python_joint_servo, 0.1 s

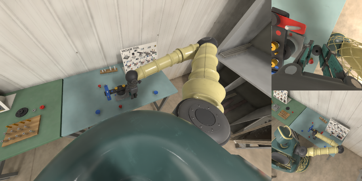R joints 86 65 71 141 71 77 -4, 452 -231 136, 0 0 -100, -99 14 0, 28. Torso joints 827. Base. Head -33 57. Camera 110 -39 803, 46 -30 -84, -54 -84 0
arm.servo_j([1.497, 1.135, 1.244, 2.453, 1.235, 1.349, -0.071])
arm.gripper.move(0.028)
torso.move(0.827)
base.move(0.000, 0.000, 0.000)
head.move(-0.573, 0.988)

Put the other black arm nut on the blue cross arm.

arm.servo_j([1.537, 1.020, 1.262, 2.415, 1.299, 1.361, -0.352])
arm.gripper.move(0.000)
torso.move(0.828)
head.move(-0.572, 0.988)
